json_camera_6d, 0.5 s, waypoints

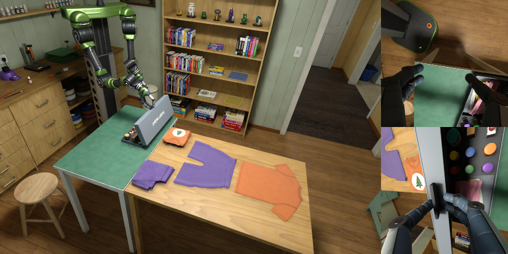R -303 -158 1701, 32 84 43, -88 10 46, 17, tips 0 -27 145, 12 7 147, -12 7 146. L -457 -335 2013, -6 81 58, 96 20 -18, 80, tips 0 49 145, 12 -48 147, -12 -48 147. Base. Camera 1895, 6 -81 -58
{"right": {"position": [-0.303, -0.158, 1.701], "rotation": [-0.348, 0.529, -0.774, -0.880, 0.101, 0.465], "gripper": 0.017, "thumb": [0.000, -0.027, 0.145], "index": [0.012, 0.007, 0.147], "middle": [-0.012, 0.007, 0.146]}, "left": {"position": [-0.457, -0.335, 2.013], "rotation": [0.264, -0.552, 0.791, 0.963, 0.201, -0.181], "gripper": 0.080, "thumb": [0.000, 0.049, 0.145], "index": [0.012, -0.048, 0.147], "middle": [-0.012, -0.048, 0.147]}, "base": [0.000, 0.000, 0.000]}

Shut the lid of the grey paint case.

{"right": {"position": [-0.340, -0.154, 1.721], "rotation": [-0.348, 0.528, -0.774, -0.797, 0.268, 0.541], "gripper": 0.002, "thumb": [0.000, -0.018, 0.143], "index": [0.012, 0.000, 0.144], "middle": [-0.012, 0.002, 0.144]}, "left": {"position": [-0.456, -0.335, 2.013], "rotation": [0.250, -0.555, 0.793, 0.967, 0.193, -0.169], "gripper": 0.081, "thumb": [0.000, 0.050, 0.145], "index": [0.012, -0.048, 0.147], "middle": [-0.012, -0.048, 0.147]}, "base": [0.000, -0.001, 0.000]}
